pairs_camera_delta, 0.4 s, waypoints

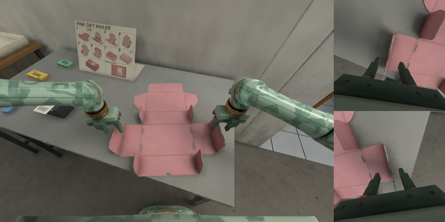R 223 71 563, -8 62 78, 100 3 8, 52. L -220 79 556, 8 62 78, 100 -7 -5, 52. Base. Head 0 52. Camera 1357, 0 -62 -79

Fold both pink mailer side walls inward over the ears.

R: position x=-6 y=+37 z=+47 rotation rx=-0.2 ry=+0.2 rz=+0.3 grip=-15 | L: position x=+6 y=+38 z=+49 rotation rx=+0.3 ry=-0.1 rz=+0.0 grip=-15 | base forward=+0 left=+0 turn_left=+0.1
